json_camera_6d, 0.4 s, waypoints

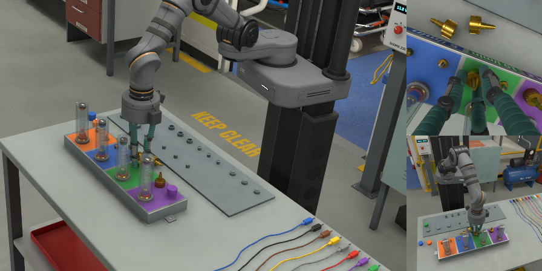R -182 66 1732, -10 86 50, 97 -2 23, 25. Base. Camera 990, 9 -86 -50
{"arm": {"position": [-0.182, 0.066, 1.732], "rotation": [-0.205, -0.511, 0.835, 0.974, -0.020, 0.226], "gripper": 0.025}, "base": [0.000, 0.000, 0.000]}

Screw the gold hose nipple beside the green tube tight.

{"arm": {"position": [-0.182, 0.066, 1.732], "rotation": [0.662, -0.313, 0.681, 0.743, 0.394, -0.541], "gripper": 0.016}, "base": [0.000, -0.001, 0.000]}
